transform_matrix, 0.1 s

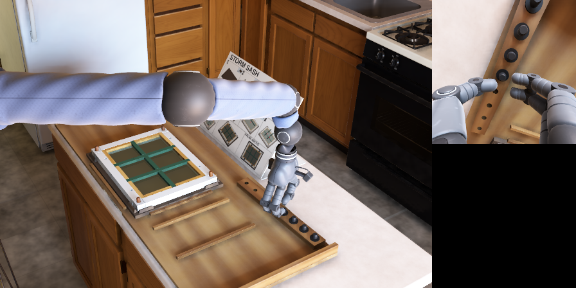R 876 -515 48, -1 0 -100, -94 -33 1, 24, tips 0 -24 159, 15 22 161, -15 22 160. Base. Camera -60 -1521 1150, 48 69 -54, 82 -57 1
matrix: 0.330 -0.944 -0.010 0.876 -0.944 -0.330 0.004 -0.515 -0.007 0.008 -1.000 0.048; gripper: 0.024; thumb: 0.000 -0.024 0.159; index: 0.015 0.022 0.161; middle: -0.015 0.022 0.160
base: 0.000 0.000 0.000

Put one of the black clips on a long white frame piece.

matrix: 0.301 -0.953 -0.003 0.882 -0.953 -0.301 -0.003 -0.522 0.002 0.003 -1.000 0.048; index: 0.015 0.023 0.160
base: 0.000 0.000 0.001
